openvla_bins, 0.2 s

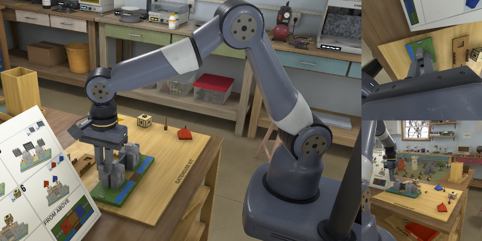R -197 119 876, -7 89 45, -95 -19 24, 13. Base. Camera 622, 7 -89 -45

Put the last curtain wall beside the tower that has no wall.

128 131 129 128 128 128 20 128 128 128
